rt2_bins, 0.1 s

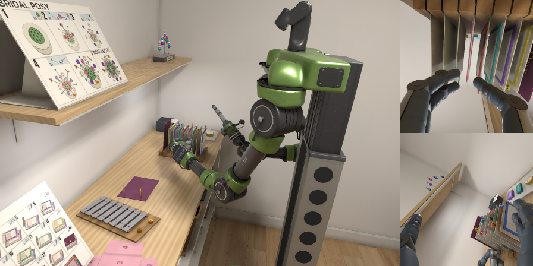R 318 -352 293, 59 -79 16, -35 -43 -84, 126, tips 0 -80 142, 12 79 144, -12 79 144. L 497 -355 140, -10 -99 -9, 99 -11 2, 20, tips 0 20 146, 12 -18 146, -12 -18 146. Base. Camera 155 1094 760, 17 -92 -36, -98 -20 6

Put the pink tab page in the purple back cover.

0 128 128 128 128 128 128 0 128 128 128 128 128 128 128 128 128 127 120 131 127 127 130 225 128 124 128 128 131 128 128 131 128 128 128 128
